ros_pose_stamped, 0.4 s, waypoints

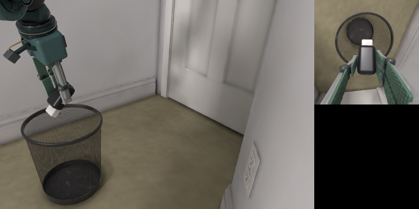R 99 970 409, -1 30 -95, -78 59 20, 52. Camera 431 315 727, -4 89 -46, 100 7 4
pose: {position: {x: 0.0987, y: 0.9704, z: 0.4088}, orientation: {x: -0.430, y: 0.890, z: 0.140, w: 0.062}}
gripper: {position: 0.0522}

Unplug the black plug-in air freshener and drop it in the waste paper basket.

pose: {position: {x: 0.0861, y: 0.9756, z: 0.4088}, orientation: {x: -0.443, y: 0.883, z: 0.151, w: 0.043}}
gripper: {position: 0.0297}
